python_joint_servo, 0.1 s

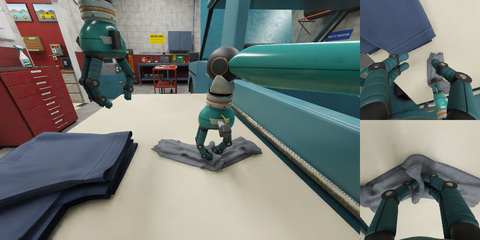R joints 69 33 -60 82 68 -89 -34, 496 -91 820, 0 1 -100, -4 100 1, 2, tips 0 -11 146, 12 8 147, -12 8 147. L joints 101 53 -87 88 -78 81 26, 507 155 983, -1 0 -100, 88 -47 -1, 46, tips 0 32 145, 12 -31 147, -12 -31 147. Torso joints 482. Base. Head 0 26. Camera 200 0 1069, 90 0 -43, 0 -100 0
right.servo_j([1.200, 0.579, -1.055, 1.424, 1.183, -1.556, -0.601])
right.gripper.move(0.002)
right.move_thumb(0.000, -0.011, 0.146)
right.move_index(0.012, 0.008, 0.147)
right.move_middle(-0.012, 0.008, 0.147)
left.servo_j([1.756, 0.926, -1.512, 1.537, -1.357, 1.421, 0.455])
left.gripper.move(0.046)
left.move_thumb(0.000, 0.032, 0.145)
left.move_index(0.012, -0.031, 0.147)
left.move_middle(-0.012, -0.031, 0.147)
torso.move(0.482)
base.move(0.000, 0.000, 0.000)
head.move(0.000, 0.450)

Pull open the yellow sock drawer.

right.servo_j([1.206, 0.583, -1.051, 1.430, 1.188, -1.567, -0.597])
right.gripper.move(0.000)
right.move_thumb(0.000, 0.022, 0.126)
right.move_index(0.012, -0.017, 0.133)
right.move_middle(-0.012, -0.017, 0.133)
left.servo_j([1.757, 0.927, -1.512, 1.539, -1.357, 1.422, 0.456])
left.move_middle(-0.012, -0.032, 0.147)
